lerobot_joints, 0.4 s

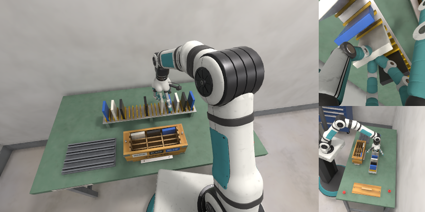R joints -26 30 94 0 56 -80, 572 250 198, 0 0 -100, -27 96 1, 11, tips 0 -13 146, 101 -33 139, 8 12 146, -7 12 146, -101 -33 139. Torso joints 667. Base. Camera 18 197 826, 61 7 -79, 12 -99 0
{"j1.pos": -25.8, "j2.pos": 29.7, "j3.pos": 93.8, "j4.pos": 0.4, "j5.pos": 56.4, "j6.pos": -80.4, "grip.pos": 7, "thumb_x.pos": 0.0, "thumb_y.pos": -13.0, "thumb_z.pos": 146.1, "index_x.pos": 100.6, "index_y.pos": -32.9, "index_z.pos": 139.5, "middle_x.pos": 7.6, "middle_y.pos": 11.8, "middle_z.pos": 145.6, "ring_x.pos": -7.3, "ring_y.pos": 11.6, "ring_z.pos": 146.2, "little_x.pos": -101.3, "little_y.pos": -33.2, "little_z.pos": 138.9, "t1.pos": 666.9, "forward.pos": 0.0, "left.pos": 0.0, "turn_left.pos": 0.0}

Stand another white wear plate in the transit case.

{"j1.pos": -27.5, "j2.pos": 17.3, "j3.pos": 104.9, "j4.pos": 0.3, "j5.pos": 57.8, "j6.pos": -93.6, "grip.pos": 0, "thumb_x.pos": 0.0, "thumb_y.pos": 1.0, "thumb_z.pos": 137.5, "index_x.pos": 92.7, "index_y.pos": -30.6, "index_z.pos": 143.6, "middle_x.pos": 2.6, "middle_y.pos": 1.7, "middle_z.pos": 139.6, "ring_x.pos": -0.6, "ring_y.pos": 0.2, "ring_z.pos": 138.5, "little_x.pos": -100.4, "little_y.pos": -32.8, "little_z.pos": 139.9, "t1.pos": 666.9, "forward.pos": -0.2, "left.pos": 0.2, "turn_left.pos": 0.0}
